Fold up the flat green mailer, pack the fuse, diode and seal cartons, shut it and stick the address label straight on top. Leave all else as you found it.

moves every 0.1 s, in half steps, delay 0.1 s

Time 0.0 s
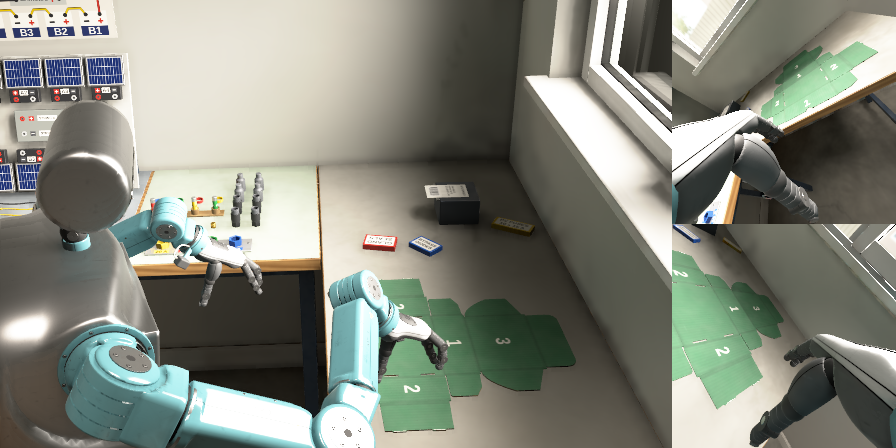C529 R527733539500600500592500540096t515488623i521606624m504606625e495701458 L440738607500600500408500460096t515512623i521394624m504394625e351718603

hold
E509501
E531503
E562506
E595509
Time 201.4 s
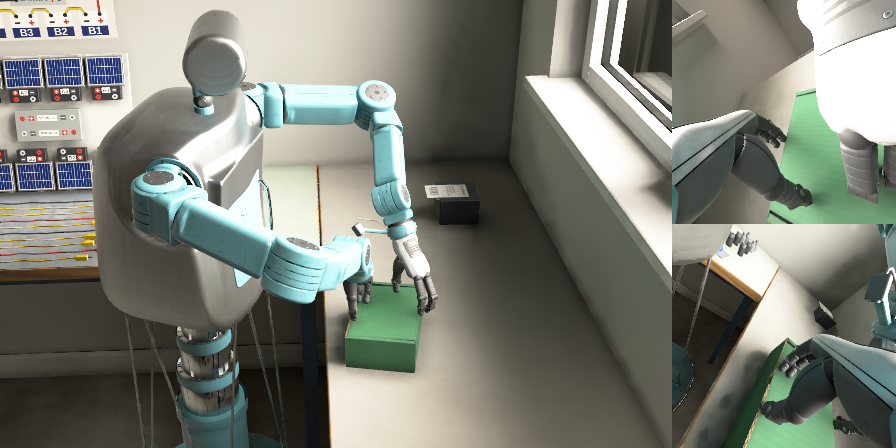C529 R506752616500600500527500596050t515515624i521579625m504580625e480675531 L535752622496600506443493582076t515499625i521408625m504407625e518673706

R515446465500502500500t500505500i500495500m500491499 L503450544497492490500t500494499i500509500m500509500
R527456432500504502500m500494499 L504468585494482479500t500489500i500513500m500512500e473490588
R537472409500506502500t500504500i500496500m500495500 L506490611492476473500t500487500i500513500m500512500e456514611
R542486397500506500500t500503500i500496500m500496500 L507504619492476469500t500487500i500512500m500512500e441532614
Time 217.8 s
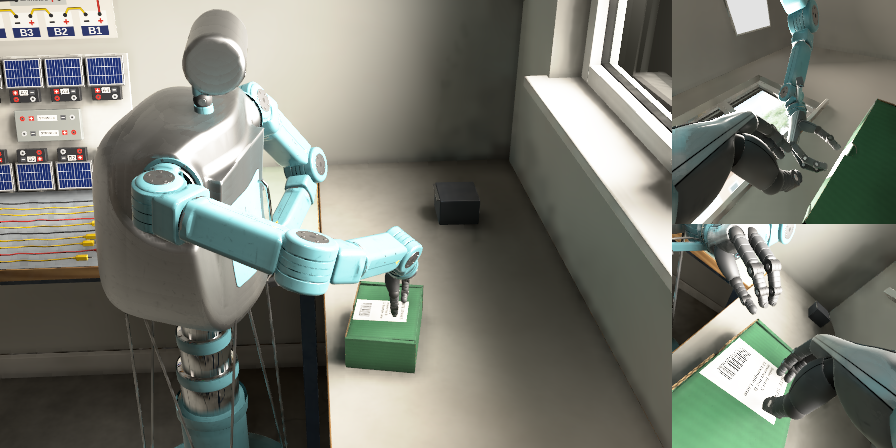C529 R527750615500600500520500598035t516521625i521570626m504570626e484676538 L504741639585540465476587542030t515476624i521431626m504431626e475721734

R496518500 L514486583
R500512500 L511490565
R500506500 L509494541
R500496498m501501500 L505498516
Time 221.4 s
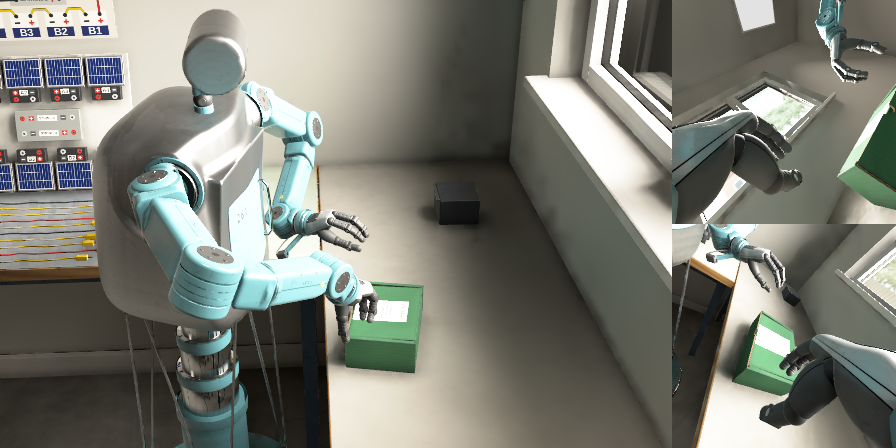C529 R504738576505600506555493583060t515509624i521584626m504584626e449664505 L508738659585539465477588542030t515476624i521431626m504431626e473705750

R493492435502516500500
R497496466500510500500
hold
hold
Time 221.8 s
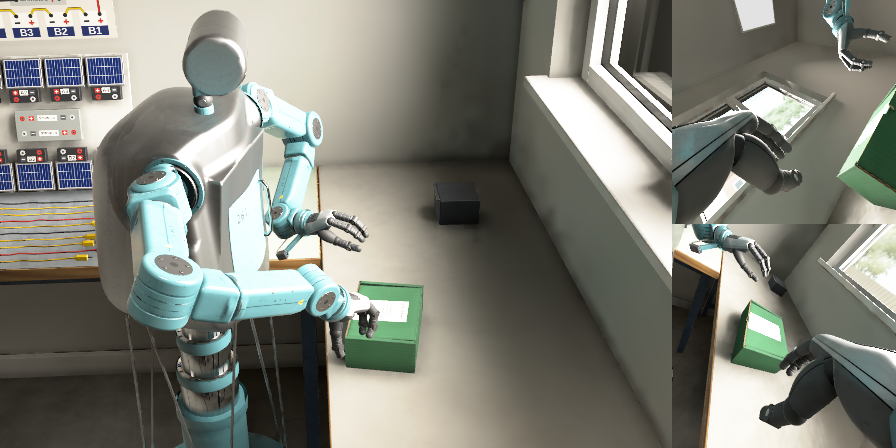C529 R503737564506600507563491577060t515509624i521584626m504584626e434664500 L508738659585539466477588542030t515476624i521431626m504431626e473705750

hold
R500500500
hold
hold
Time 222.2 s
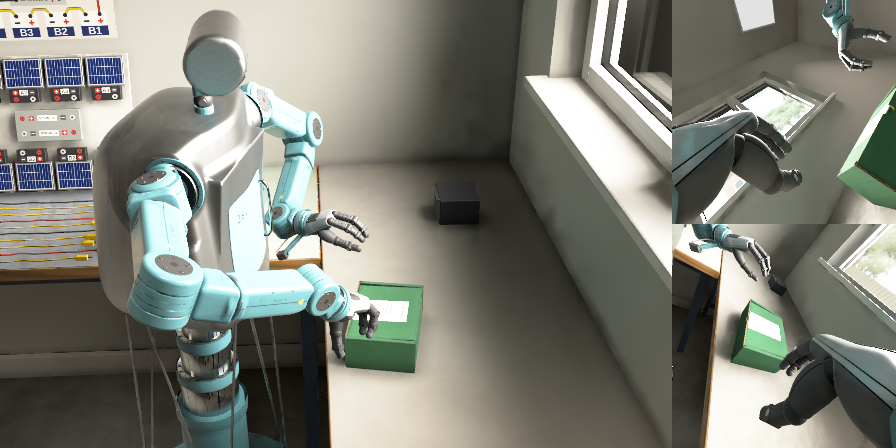C529 R503737564506600507563491577060t515509624i521584626m504584626e435664500 L508738659585540466476588542030t515476624i521431626m504431626e473705750

hold
hold
hold
hold
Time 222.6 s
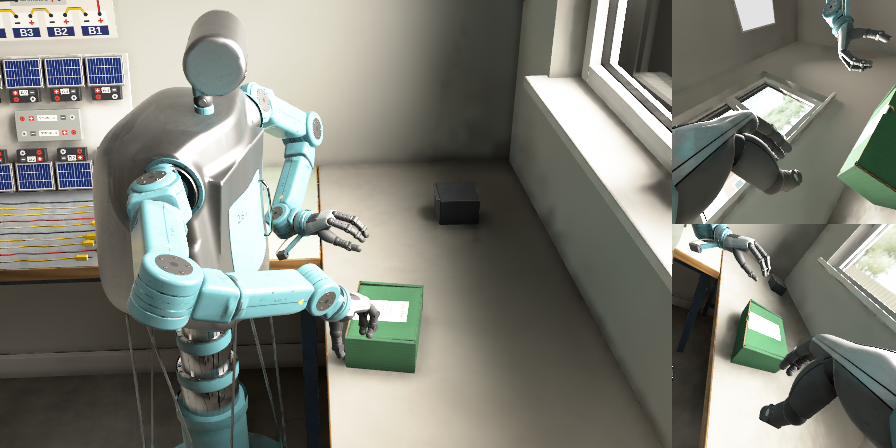C529 R503737564506600507563491577060t515509624i521584626m504584626e435664500 L508738659585540466476588542030t515476624i521431626m504431626e473705750

done
